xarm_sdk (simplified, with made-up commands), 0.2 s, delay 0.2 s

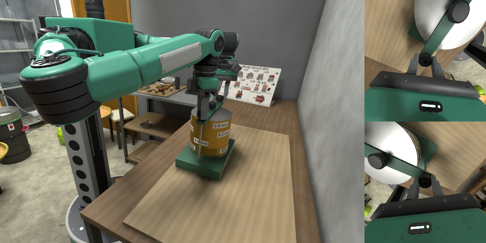R 555 -247 244, 0 0 -100, 40 -92 0, 29. L 603 -41 242, 0 0 -100, -99 -13 0, 31. Base. Camera 610 -815 467, -19 89 -41, 98 22 3
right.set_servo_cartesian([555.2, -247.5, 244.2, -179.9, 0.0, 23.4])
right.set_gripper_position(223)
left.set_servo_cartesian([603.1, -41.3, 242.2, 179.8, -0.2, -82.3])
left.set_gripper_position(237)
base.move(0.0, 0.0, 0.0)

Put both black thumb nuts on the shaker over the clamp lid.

right.set_servo_cartesian([556.0, -247.6, 242.0, -180.3, 0.5, -28.3])
right.set_gripper_position(147)
left.set_servo_cartesian([604.1, -42.9, 240.2, 180.2, -0.5, -134.3])
left.set_gripper_position(0)
base.move(0.0, -0.1, 0.0)
